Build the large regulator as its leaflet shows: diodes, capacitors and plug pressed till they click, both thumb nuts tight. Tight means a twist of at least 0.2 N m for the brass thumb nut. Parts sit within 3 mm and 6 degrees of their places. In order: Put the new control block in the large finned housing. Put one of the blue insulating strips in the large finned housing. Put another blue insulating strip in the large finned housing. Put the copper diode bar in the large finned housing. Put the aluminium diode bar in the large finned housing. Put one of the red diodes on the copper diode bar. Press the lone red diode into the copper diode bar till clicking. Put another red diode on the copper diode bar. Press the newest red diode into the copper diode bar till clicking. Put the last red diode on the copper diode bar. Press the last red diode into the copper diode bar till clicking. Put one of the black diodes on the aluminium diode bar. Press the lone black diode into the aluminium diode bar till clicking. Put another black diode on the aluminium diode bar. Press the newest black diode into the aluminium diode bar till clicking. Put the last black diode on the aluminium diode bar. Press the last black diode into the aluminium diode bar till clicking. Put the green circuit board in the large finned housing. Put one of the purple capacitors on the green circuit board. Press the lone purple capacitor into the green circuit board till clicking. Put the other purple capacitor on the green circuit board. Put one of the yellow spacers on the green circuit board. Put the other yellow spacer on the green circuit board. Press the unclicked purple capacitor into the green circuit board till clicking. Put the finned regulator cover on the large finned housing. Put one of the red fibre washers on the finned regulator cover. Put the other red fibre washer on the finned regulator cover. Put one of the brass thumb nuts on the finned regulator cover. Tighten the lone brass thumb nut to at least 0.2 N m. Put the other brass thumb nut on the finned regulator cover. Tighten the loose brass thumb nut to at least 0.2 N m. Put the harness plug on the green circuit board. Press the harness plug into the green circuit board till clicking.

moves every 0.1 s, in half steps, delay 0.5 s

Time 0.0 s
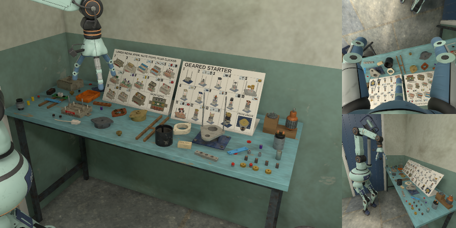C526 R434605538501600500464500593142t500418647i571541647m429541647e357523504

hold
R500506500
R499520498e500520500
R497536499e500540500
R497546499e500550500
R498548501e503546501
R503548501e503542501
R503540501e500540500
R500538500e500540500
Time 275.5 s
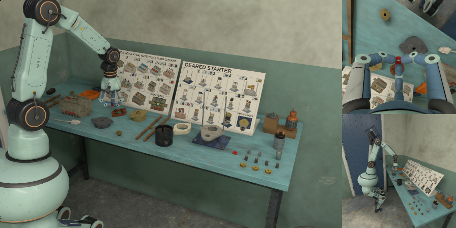C526 R431666614499600504413497549014t500483632i512506633m488507632e386551560

R405502575498500501500
R414504569498500501500
R442520547498498501500
R470532524
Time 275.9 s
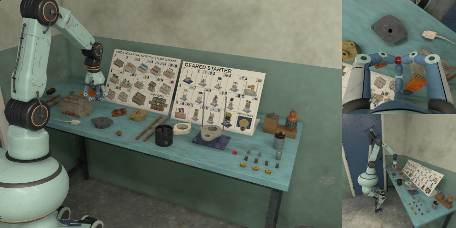C526 R410666629500600502413499549014t500483632i512506633m488507632e383551564

R489524509501500502500
hold
hold
R501500502
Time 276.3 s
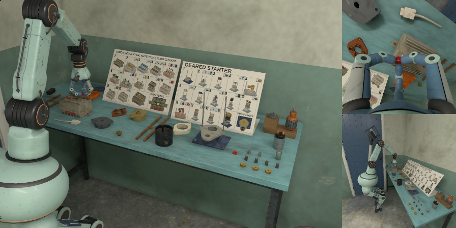C526 R392666643500600500413500549014t500483632i512506633m488507633e380554572

R501502502
R504506502504500502500
R507512503508500505500
R506512501507500503500
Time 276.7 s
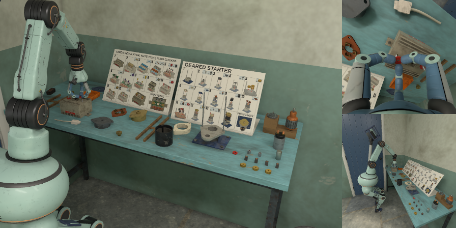C526 R388670646500600500412500548014t500483632i512506633m488507633e380556577

R502512499
R500510500
R500510500
R500506500
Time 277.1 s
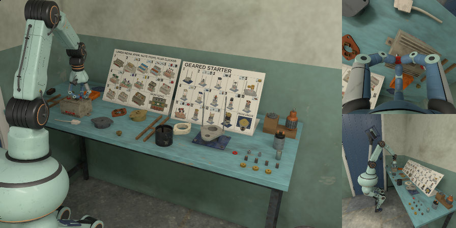C526 R388671646499600501412499548014t500483632i512506633m488507633e380556577

hold
hold
R500508500
R500514500m503498498
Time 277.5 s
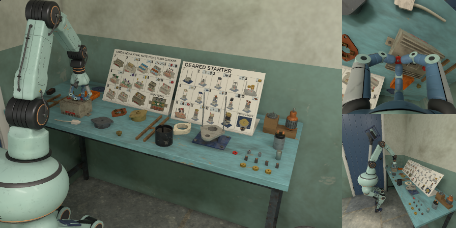C526 R389674646498600504412496548014t500483632i512506633m488507633e381557577

R500510500t500501499i499499499m501499499
Rt500499500i501501500m499501500
Rt500496500i503502500m497502500
Rt500494500i505503500m495503500
Rt500496500i507504500m494503500
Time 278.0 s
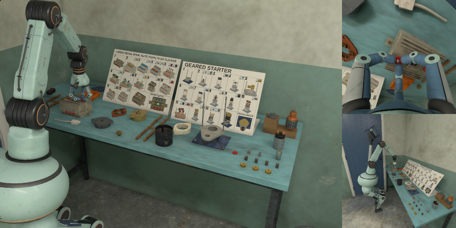C526 R389675646498600504412496548014t500483632i512506633m488507633e381557578

Ri505503500
hold
Ri501501500m499501500
hold
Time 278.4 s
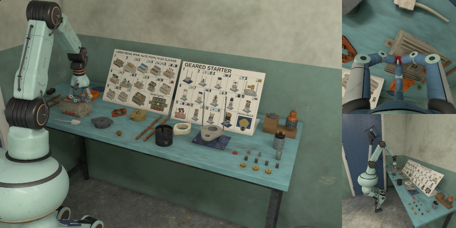C526 R389676646498600504412496548016t500482632i513507633m487508632e381557579

hold
R500466500
R500438500
R500452500
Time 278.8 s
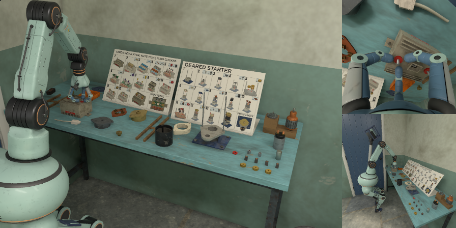C526 R389676646498600504412496548028t500478632i519510633m481511633e381557579

R500484500
hold
hold
Rt500500501
Rt500493507i506504506m494504506
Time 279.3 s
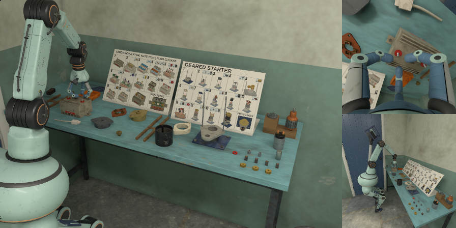C526 R389668646498600504412496548028t500478632i519511633m481511633e380555575

Rt500476515i522513515m478513515
Rt500457515i537522515m463521515
Rt500453508i544525508m456525508
Rt500464500i530517501m470517501
Rt500480497i518510497m482510497
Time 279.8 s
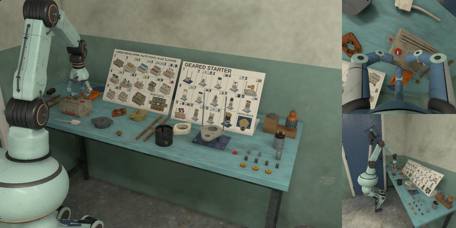C526 R389667646498600504412496548028t500478633i519511633m481511633e380555574

Rm493504498
hold
hold
hold
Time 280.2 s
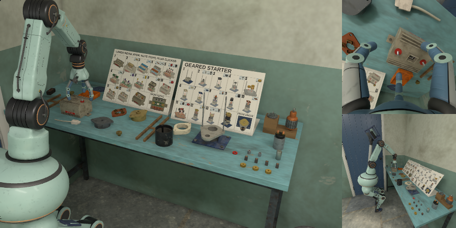C526 R389667646498600504412496548122t500431649i560534650m440534649e380555574

R500490500
R498480501t500506500i495497500m505497500
R495480508t500513500i490494500m511494500
R494486516t500512500i490495500
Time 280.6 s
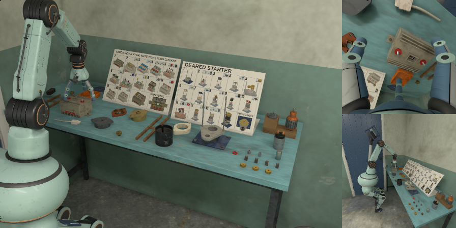C526 R389667646498600504412496548142t500418647i571540647m429541647e380555574

R488496526t500510500i491495500m509495500
R483506537t500506500i491495500m509495500
R479512542t500505500i491495500m509495500
R479512545t500505500i491495500m509495500
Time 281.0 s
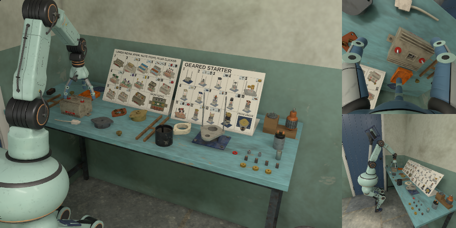C526 R389665646498600504413496548141t500422647i568539647m432539647e380554573

R477512546500500500500t500506500i491495500m509495500
R480514546499500498500t500507500i491495500m509494500
R479514545t500508500i490494500m510494500
R479514545t500508500i490494500m510494500
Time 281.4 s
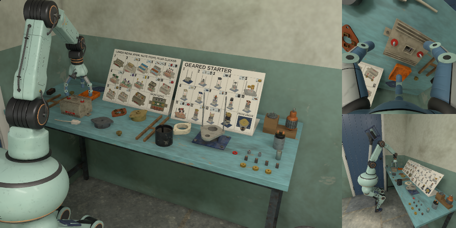C526 R386664653498600504413496548113t500435647i555532647m444532647e380556576

R477514546t500508500i490494500m510494500
R478514547500500500500t500508500i490494500m511494500
R479512545t500510500i489494500m511494500
R479512545500500500500t500512500i489494500m511494500
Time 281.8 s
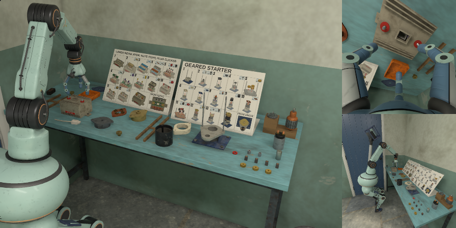C526 R381667663499600503412498548092t500442647i545526647m455526647e379561585

R479512545t500512500i495497500m505497500
R480514546t500512500i495497500m504498500
R480514546500500500500t500503500i497498499m503498499
R479514545t500503499i492496498m508496498
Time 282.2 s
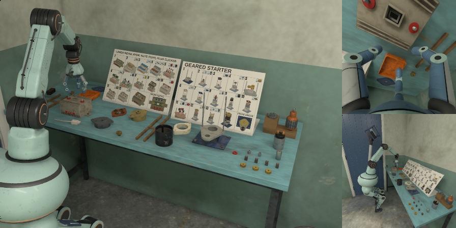C526 R376670673499600502413498548067t500452647i533519647m467519647e377567593

R479514545t500505500i499500500m501499500
R479514545499500498500t500505499i497498499m503498499
R480514546t500507499i495497498m505497498
R478514547t500502500i502501500m498501500
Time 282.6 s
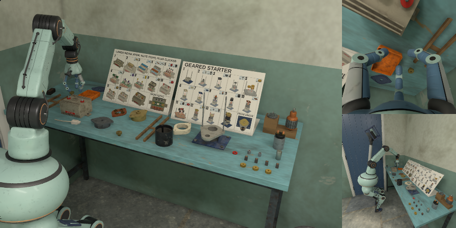C526 R371673682499600502413498548045t500467647i525515647m475515647e375574601

R479512545
R479512545
R478514547500500500500
R479516545
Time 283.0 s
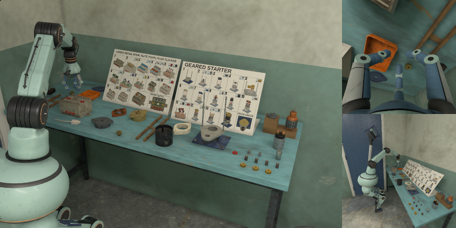C526 R366675692500600500412499548036t500471646i521512646m479512646e372583609

R482516538
R486518530
R493522519
R495524508
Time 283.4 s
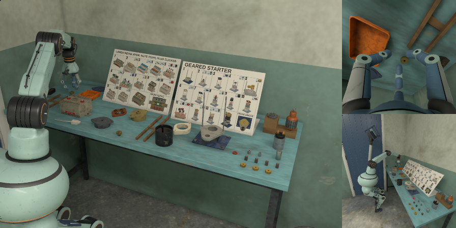C526 R362678702500600500412500548038t500473646i523513646m477513646e368595617

R498514501
hold
hold
R500500500499500498500
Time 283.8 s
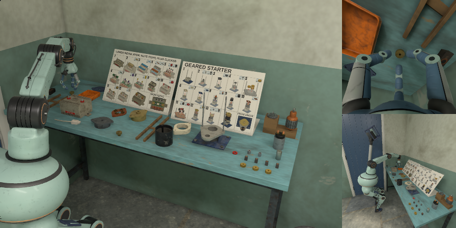C526 R358682710500600500412500548038t500473646i523514646m477513646e365610623

hold
R500506500
R501514502
R499522503
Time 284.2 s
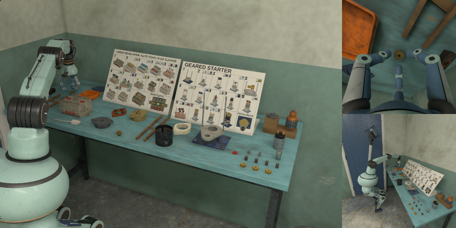C526 R358684710500600500412500548038t500473646i523514646m477513646e365613624

R498524501
R500520500
R500508500
hold
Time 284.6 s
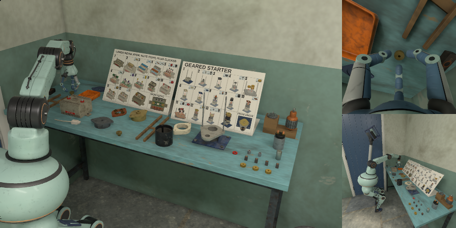C526 R358685710500600500412501548038t500473646i523514646m477513646e364614624

Rt500505500i497498500m504498500
hold
Rt500505500i497498500
Rt500505500i496498500m504498500
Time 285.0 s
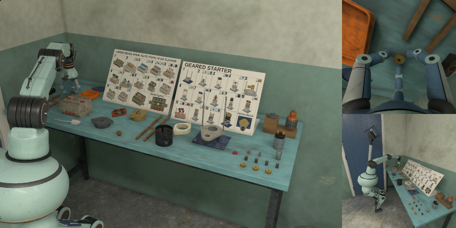C526 R358689710500600500412501548038t500473646i523514646m477513646e364616625

Rt500505500
Rt500505500i496498500m503498500
Rt500505500i496498500m504498500
Rt500499500i501500500m504498500
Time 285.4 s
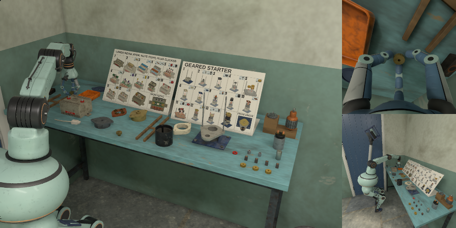C526 R358689710500600500412500548032t500477646i521512646m479512646e364616625

Rt500503498i497498498m503498498
Rt500508496i490494495m509495495
Rt500511495i487493494m510494494
Rt500509496i489494495
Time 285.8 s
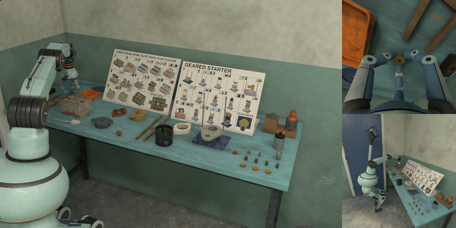C526 R358689710500600500412500548023t500482647i518511647m483510647e364616625

hold
hold
R501482497
R502464489500496500500
R506458465500470500500
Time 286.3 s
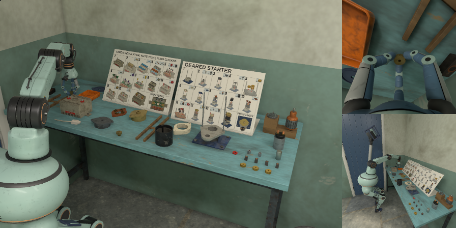C526 R358689710500600500412500548021t500483646i517510646m484510646e364616625

R512460440500442500500
R516460425500430500500t500509496i489494494m511493494
R518462420498426501500t500510496i487493494m513492494
R515464416498424501500t500511495i486492493m514491492
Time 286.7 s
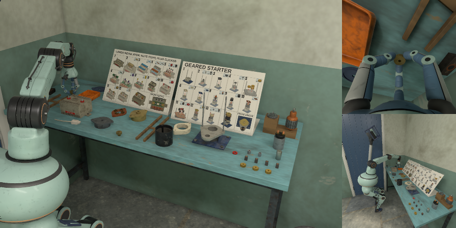C526 R358687710500600500412500548021t500483646i517510646m484510646e364615624

R516464418498424501500t500512495i485492493m515491492
R516464418497424499500t500512494
R516464418497424499500
R516464418497424499500
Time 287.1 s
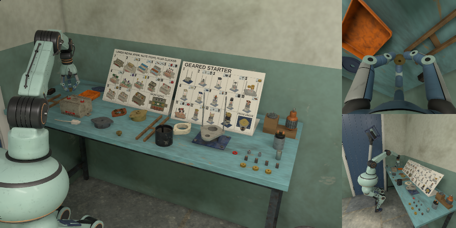C526 R361679697501600501400500508021t500483646i517510646m484509646e367593616

R516464418497424499500
R516466421498424501500
R513472428498430501500
R510496449497452499500
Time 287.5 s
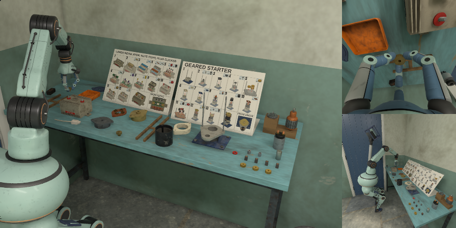C526 R364671679500600501412501452020t500483646i516510646m484509646e371574602

R505520475497478499500
R502522492t500509496i488493494m513492493
Rt500507497i490495495m511494494
R500500500500500500500
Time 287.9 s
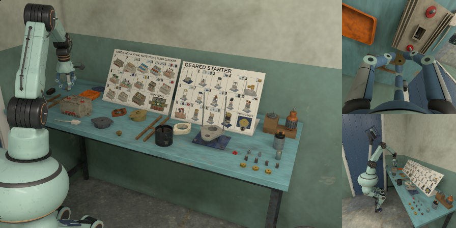C526 R368664661500600501452501412020t500484646i516510646m484509646e374562587

hold
R500502500
R502508499
R502514499502500499500
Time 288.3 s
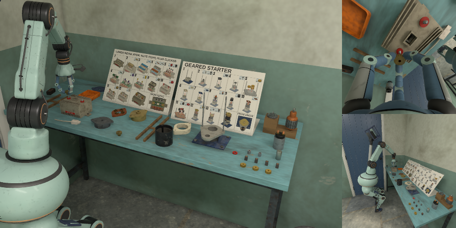C526 R369666656500600500467500406020t500483646i516510646m484509646e374559582

R500516500
R500514500
R500510500t500509496i489494495m511493494
Ri488494494m512493494
